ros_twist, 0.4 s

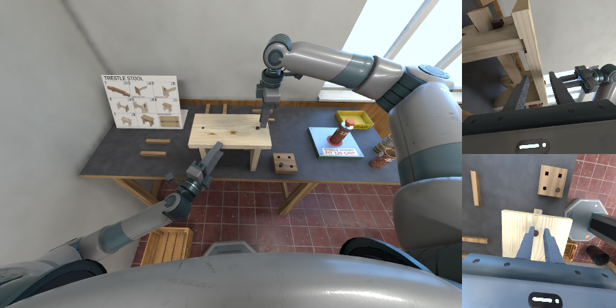R 597 -170 262, -1 -1 -100, -99 10 1, 22. L 507 16 210, 84 -54 1, -3 -3 100, 50. Base. Head -4 54. Camera 128 -5 702, 58 -4 -81, -7 -100 0

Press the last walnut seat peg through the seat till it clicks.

right_twist: {linear: {x: -0.099, y: -0.159, z: -0.113}, angular: {x: 0.00, y: -0.01, z: 0.01}}
right_gripper: {position: 0.042}
left_twist: {linear: {x: -0.008, y: 0.083, z: 0.028}, angular: {x: 0.38, y: -0.31, z: -0.43}}
left_gripper: {position: 0.050}
cmd_vel: {linear: {x: 0.000, y: 0.000}, angular: {z: 0.000}}
head: {pan: 0.00, tilt: 0.00}
